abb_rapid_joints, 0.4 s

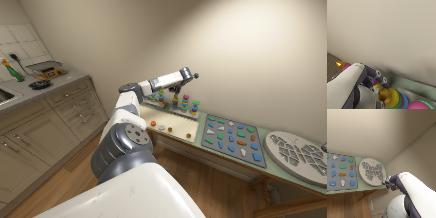R joints 116 15 -78 101 -98 101 -96, 477 31 424, 0 0 -100, 100 0 0, 96, tips 15 -12 123, 21 106 124, 4 106 125, -13 107 122, -28 104 102. L joints 46 74 -39 82 41 -96 88, 494 657 162, 0 0 -100, -2 -100 0, 6, tips 3 -31 124, 27 -60 125, 6 -45 70, -10 -42 62, -22 -40 57. Torso joints 688. Base. Head 63 40. Camera 89 75 610, 35 68 -64, 89 -46 0
T_ROB_R: MoveAbsJ [116.5,15.2,-77.9,101.2,-98.3,101.0,-95.8], vmax, fine, tool0;
T_ROB_R: g_MoveTo 96.0;
T_ROB_R: Set_thumb [14.9,-12.0,123.1];
T_ROB_R: Set_index [21.1,105.6,124.2];
T_ROB_R: Set_middle [3.9,106.3,125.3];
T_ROB_R: Set_ring [-12.5,106.7,121.6];
T_ROB_R: Set_little [-28.1,104.4,102.2];
T_ROB_L: MoveAbsJ [46.2,73.8,-39.4,82.3,40.6,-96.0,87.7], vmax, fine, tool0;
T_ROB_L: g_MoveTo 6.5;
T_ROB_L: Set_thumb [2.6,-31.2,124.1];
T_ROB_L: Set_index [27.1,-60.5,125.2];
T_ROB_L: Set_middle [6.2,-44.8,69.8];
T_ROB_L: Set_ring [-9.8,-42.0,61.9];
T_ROB_L: Set_little [-21.8,-40.4,56.5];
Set_torso [688.0];
Set_base [0.0,0.0,0.0];
Set_head [62.7,39.8];

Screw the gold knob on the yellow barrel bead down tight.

T_ROB_L: MoveAbsJ [46.2,73.9,-39.4,82.4,40.6,-95.9,87.7], vmax, fine, tool0;
T_ROB_L: g_MoveTo 8.3;
T_ROB_L: Set_thumb [-2.2,-29.4,124.0];
T_ROB_L: Set_index [31.8,-63.1,125.3];
T_ROB_L: Set_middle [6.2,-44.8,69.4];
T_ROB_L: Set_little [-21.5,-40.4,56.7];
Set_base [-0.1,-0.2,0.0];
Set_head [62.6,39.7];
